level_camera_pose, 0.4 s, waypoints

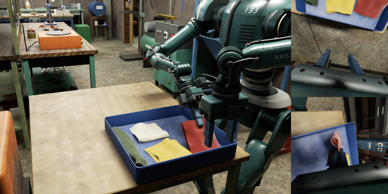R 198 434 844, 27 75 -60, 29 -66 -69, 5. L 198 354 598, 0 100 -1, 93 1 38, 57. Base. Camera 518, 1 37 93, 100 -2 0
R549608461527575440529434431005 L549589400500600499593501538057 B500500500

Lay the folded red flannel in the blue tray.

R547613466525579444531439427004
